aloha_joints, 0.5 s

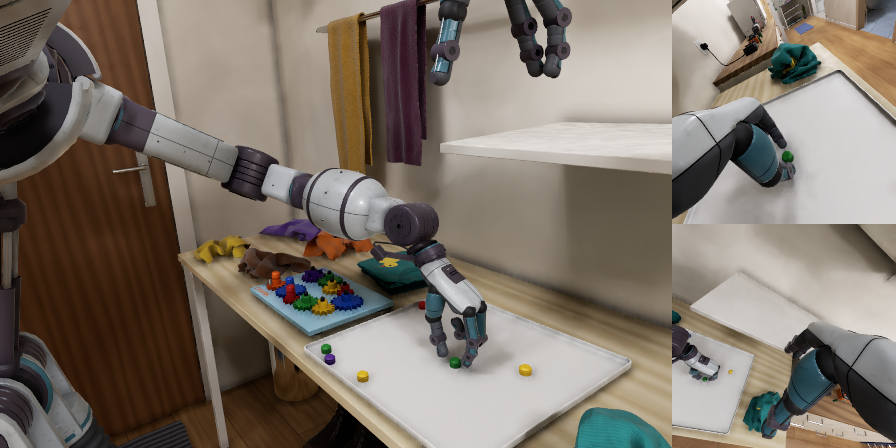R joints 127 77 -93 124 80 -80 48, 566 -353 525, 0 0 -100, 100 0 0, 119, tips 21 -14 152, 30 130 154, 6 130 155. L joints 71 21 -84 84 71 -45 -7, 644 -150 31, -7 -4 -100, -37 93 -1, 16, tips 21 -32 153, 23 -83 155, 9 -54 93. Torso joints 549. Camera 165 -845 518, 35 90 -26, 92 -38 -8
[1.231, 0.366, -1.472, 1.470, 1.238, -0.782, -0.126, 0.13, 0.021, -0.032, 0.153, 0.023, -0.083, 0.155, 0.009, -0.054, 0.093, 2.215, 1.351, -1.617, 2.167, 1.399, -1.398, 0.832, 1.00, 0.021, -0.014, 0.152, 0.030, 0.130, 0.154, 0.006, 0.130, 0.155, 0.549]

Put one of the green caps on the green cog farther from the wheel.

[1.223, 0.361, -1.471, 1.457, 1.237, -0.775, -0.136, 0.14, 0.021, -0.032, 0.153, 0.023, -0.084, 0.155, 0.009, -0.055, 0.092, 2.214, 1.350, -1.617, 2.165, 1.398, -1.397, 0.831, 1.00, 0.021, -0.014, 0.152, 0.030, 0.130, 0.154, 0.006, 0.130, 0.155, 0.549]
